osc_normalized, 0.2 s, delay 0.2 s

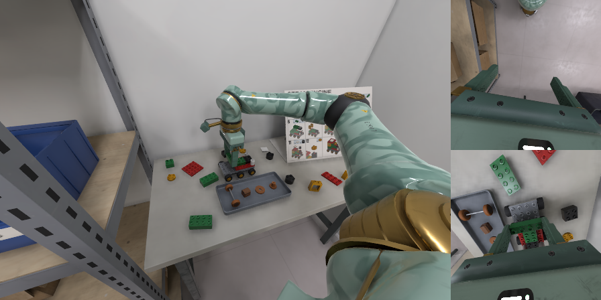R 517 -365 76, -1 0 -100, 92 -39 -1, 62. L 225 463 152, 0 -1 -100, -86 50 0, 110. Base. Head -42 36. Camera 205 -59 428, 60 -54 -59, -67 -74 0

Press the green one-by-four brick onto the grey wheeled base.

[0.001, -0.009, -0.052, 0.000, 0.000, 0.007, 0.05, 0.000, 0.000, 0.000, 0.000, 0.000, 0.000, -1.00, 0.000, 0.000, 0.000, 0.000, 0.000]
